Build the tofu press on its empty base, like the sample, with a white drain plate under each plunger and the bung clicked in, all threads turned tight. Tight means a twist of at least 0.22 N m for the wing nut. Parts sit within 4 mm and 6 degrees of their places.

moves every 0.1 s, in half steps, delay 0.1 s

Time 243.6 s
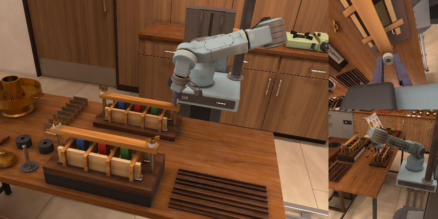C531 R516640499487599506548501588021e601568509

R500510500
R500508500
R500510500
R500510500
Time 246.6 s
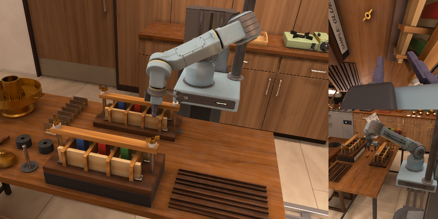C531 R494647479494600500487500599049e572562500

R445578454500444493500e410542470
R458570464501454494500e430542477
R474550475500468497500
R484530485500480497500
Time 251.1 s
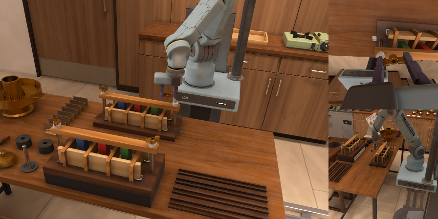C531 R518633499500600499401500490040e565526535

R530520523500484500500e510494510
R513520510e502504493
R502512503e497504492
Re499502498
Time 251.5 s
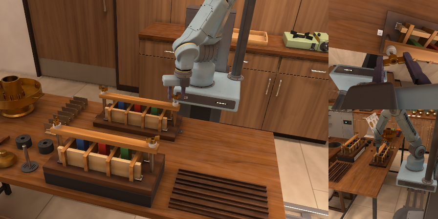C531 R522637503500600499402500483040e566525536

hold
hold
hold
R500502500
R500506500502498499500
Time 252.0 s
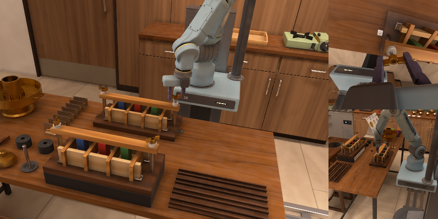C531 R523637502500600499401500483040e566525536

R499508498
R500508497
R500508500
R501510502
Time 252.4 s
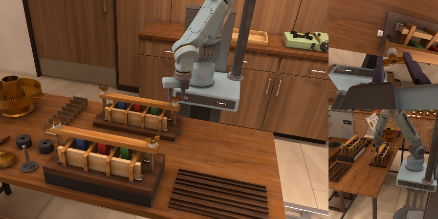C531 R523638502500600500402500482040e566526534

R500508500
R500500500
hold
hold
hold
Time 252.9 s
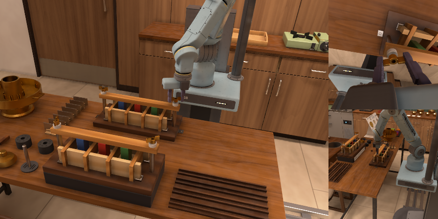C531 R523639502500600500402500482040e565526533

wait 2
R500498493500546500500
R498498484498594501500
R496498481498612501500e557538462
R492496483498604501500e557542462
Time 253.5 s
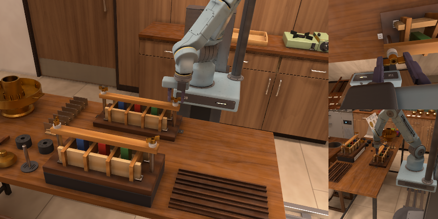C531 R522639500501600499403501526040e569529531

R494496489500564503500
R498496497500522503500
hold
hold
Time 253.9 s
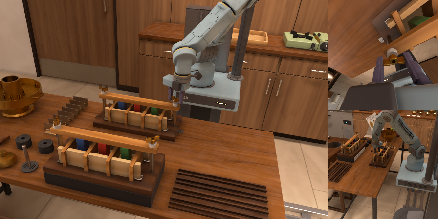C531 R521639498500600499421501561040e577535525

R500500500500500500500
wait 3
R500500500500500500510
R500500500500500500509
hold
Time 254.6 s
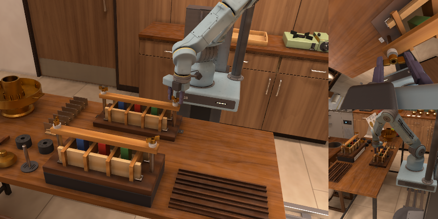C531 R521639498500600499421501561047e577535525

hold
R499500496
R494498485
R480496480500502500500
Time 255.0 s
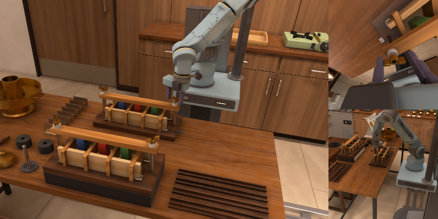C531 R521639497500600499421501561050e577535524

R455498494500508500500
R442500513500512500493
R452500536500512500500
R479500548500512500500e486490508
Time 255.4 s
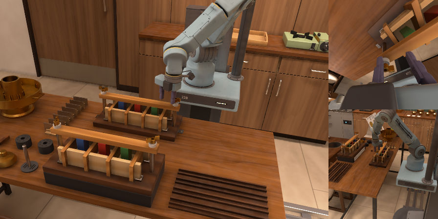C531 R512639498500600499425501566043e571536521

R506500555500512500500e507486520
R532500546500512500500
R550498527500512500500
R554500502500512500500
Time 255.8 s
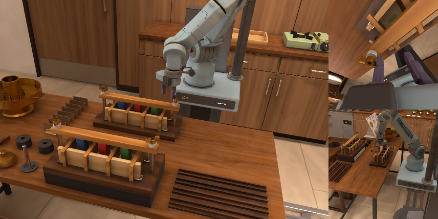C531 R515639508501600499431501573043e571533525

R545502474500512500500
R526502455500512500500
R499500446500512500500
R471500452502512499500
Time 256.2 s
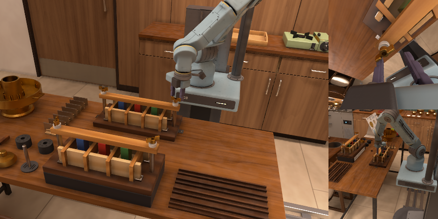C531 R523639502500600499438501579043e580535527

R450502473502512499500e474524459
R445502496500512500500e469516468
R455500524498512501500
R474500545498512501500
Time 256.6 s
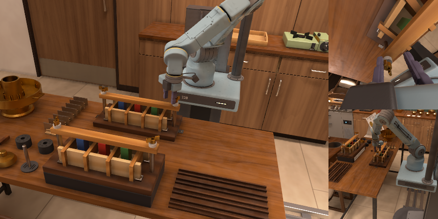C531 R513639498500600500446500584043e576540519

R501500554500514500500
R526500548500512500500
R550498530500512500500
R556500505500512500500e553502518
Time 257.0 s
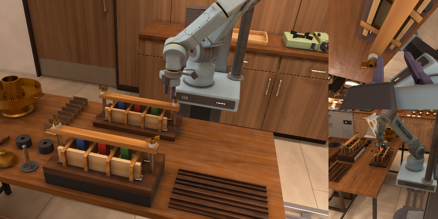C531 R514639508500600499454501589043e575537522

R550500477502512499500e554516505
R529502458502512499500e537524490
R502502449500512500500
R477502452500512500500
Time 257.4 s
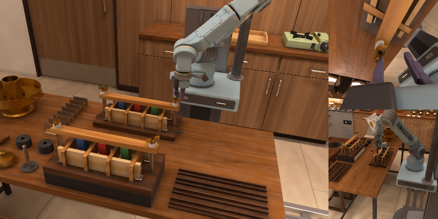C531 R523639502500600500463500593043e585539524

R453502470500512500500
R444500495499512498500
R448500521499512498500
R468500541500512500500
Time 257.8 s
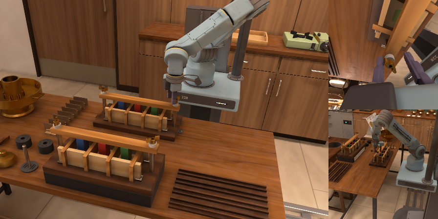C531 R513639498501600500472501596043e579543517

R498500551501512502500e503490510
R524498549500512500500e526490521
R547500532498512501500
R556500508500512500500
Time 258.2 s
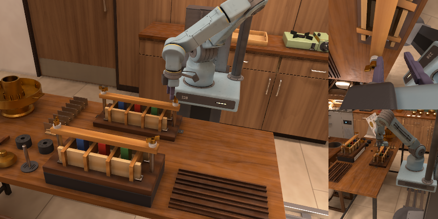C531 R514639508501600499481501598043e578541519

R553500480500512500500
R536502461500512500500
R507502450502512499500
R481502452502512499500
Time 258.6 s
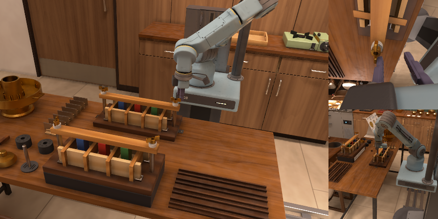C531 R524639503500600499490501599043e589543522

R455502466500512500500
R444500492500512500500
R447500520500512500500e462504479
R464500539498512501500e476496491
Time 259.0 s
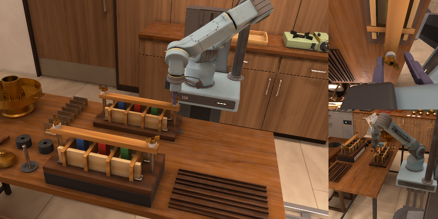C531 R514639498501600500499500600043e583547515

R493500550498512501500e495490506
R519500548500512500500
R544500535500512500500
R556500511500512500500
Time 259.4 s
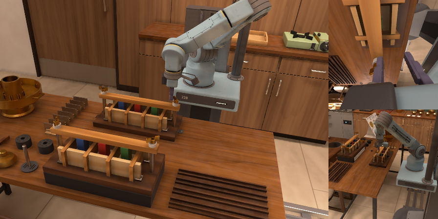C531 R514640508501600499508501600043e582546516

R554500482500512500500
R538500461500512500500
R513502448500510500500
R486502451502508499500e494528472
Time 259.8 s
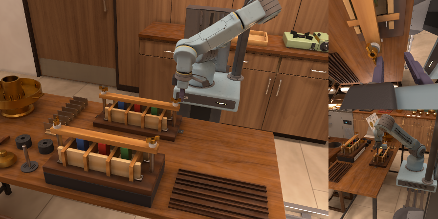C531 R524639503500600499518501598043e592547519

R459502466
R444500489500502500500
R445500516
R459500538
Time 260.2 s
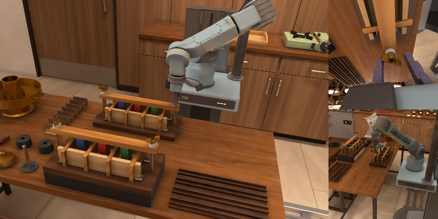C531 R515640498501600500521500598043e587551513

R486500551
R514500549
R539500536e535490524
R554500515e551500524
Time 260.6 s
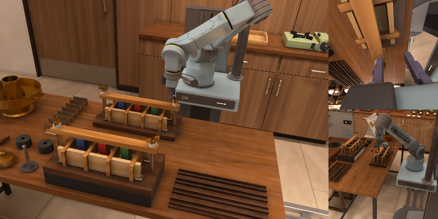C531 R514640507501600500521500598043e583548514

R555500486e553508520
R541500464e542514509
R517502450e518518494
R490502450e490516480
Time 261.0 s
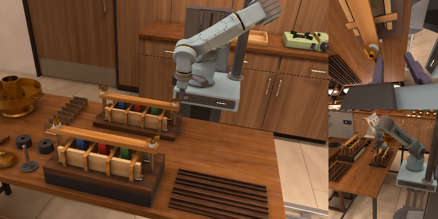C531 R524640504500600500521500598043e593549518

R463502468e467510472
R454500489500500500487e462504476
R472500506
R492500509
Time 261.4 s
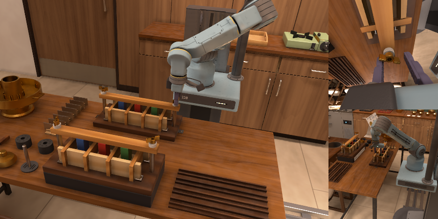C531 R517640498501600500521500598039e588551514

hold
hold
R500500503500500500500
R500500503500500500478
hold
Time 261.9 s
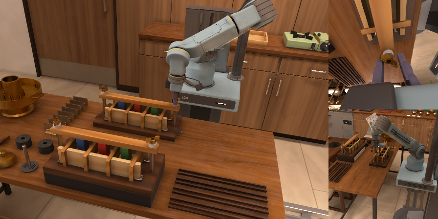C531 R517640499501600500521500598030e587551513

hold
hold
hold
hold
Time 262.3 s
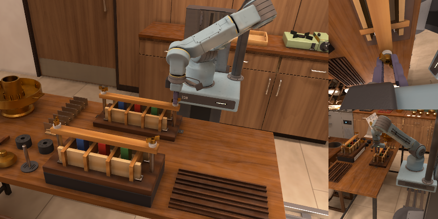C531 R517640499501600500521500598017e587551514

hold
hold
R498500497500516500500
R498500497500532500500
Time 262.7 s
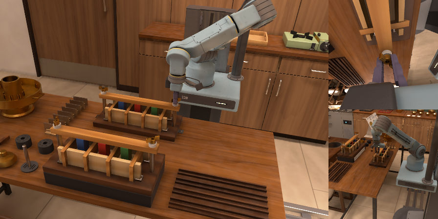C531 R517640499501600500522500598016e587551514

R496500498500538500500
R496500498500538500500
R496500498500540500500
R496500498500538500500
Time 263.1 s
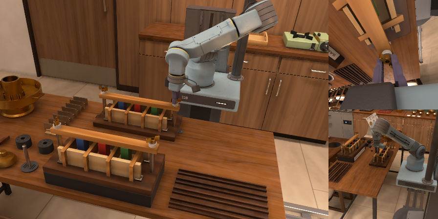C531 R516640500501600500548500588016e589555511

R496500498500540500500e514528485
R496500498500538500500
R499500498500530500500
R499500498498522501500
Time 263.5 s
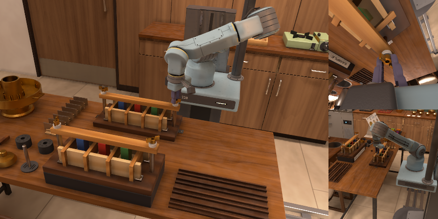C531 R516640500501600500568499573016e591559509

R500500500500494500500
hold
hold
hold
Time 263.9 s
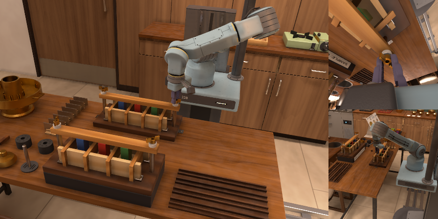C531 R516640500501600500568499574016e591559509

hold
R500500500500500500514
hold
hold
hold
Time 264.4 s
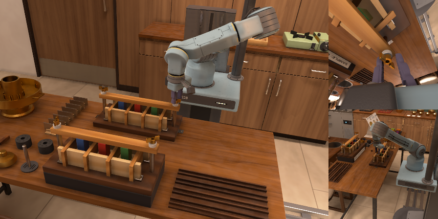C531 R516640500501600500568500574030e591559509

hold
hold
R500482500
R497462500
R498438504500496500500
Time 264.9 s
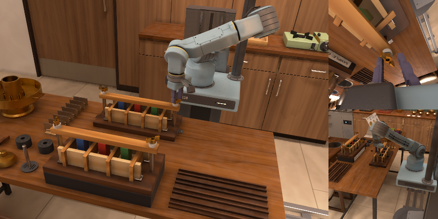C531 R516638500501600500568500574030e591559510

R494428509500490500505
R482442526500470500500
R464464542500450500510e458438537
R454476555502436499500
